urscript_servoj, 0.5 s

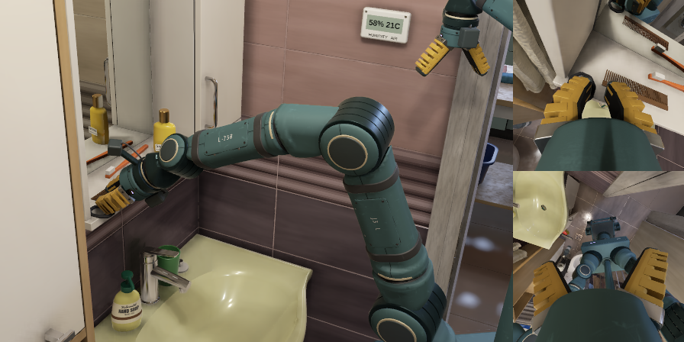R joints -51 21 -7 57 -13 115 41, 393 10 1451, 0 0 -100, 0 -100 0, 87. L joints 49 -5 -6 105 -51 14 55, 327 704 1229, 38 71 -60, 92 -36 16, 22. Torso joints 125. Camera -792 613 1834, 88 -15 -44, -15 -99 4
servoj([-0.8939, 0.3743, -0.1156, 0.9987, -0.2262, 2.0103, 0.7104]) # right
rq_move(1) # right
servoj([0.8561, -0.0823, -0.1108, 1.8277, -0.8870, 0.2438, 0.9540]) # left
rq_move(192) # left
set_torso([0.125])

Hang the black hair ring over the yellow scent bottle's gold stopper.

servoj([0.8261, -0.1429, -0.1170, 1.8721, -1.0176, 0.2965, 0.6284]) # left
rq_move(198) # left
